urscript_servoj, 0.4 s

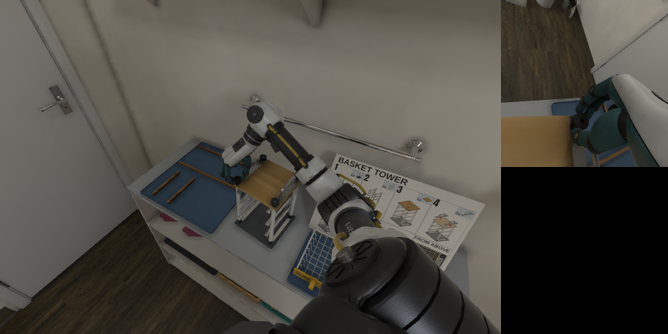R joints 24 46 93 80 -97 -56, 459 -383 255, 0 0 -100, 38 93 0, 20, tips 15 29 125, 24 64 126, 6 64 125, -10 40 66, -22 39 59. Torso joints 459. Base. Head -43 43. Camera 53 -62 786, 53 -50 -68, -68 -73 0
servoj([0.4135, 0.7973, 1.6164, 1.3945, -1.6859, -0.9804])
rq_move(201)
set_thumb([0.015, 0.029, 0.125])
set_index([0.024, 0.064, 0.126])
set_middle([0.006, 0.064, 0.125])
set_ring([-0.010, 0.040, 0.066])
set_little([-0.022, 0.039, 0.059])
set_torso([0.459])
set_base([0.000, 0.000, 0.0000])
set_head([-0.7509, 0.7500])

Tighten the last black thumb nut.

servoj([0.2348, 0.8979, 1.8031, 1.3076, -1.4020, -0.5689])
rq_move(248)
set_thumb([0.016, 0.043, 0.121])
set_index([0.023, 0.057, 0.123])
set_middle([0.006, 0.058, 0.122])
set_ring([-0.010, 0.040, 0.060])
set_little([-0.021, 0.040, 0.055])
set_base([0.000, 0.000, 0.0002])
set_head([-0.7492, 0.7476])
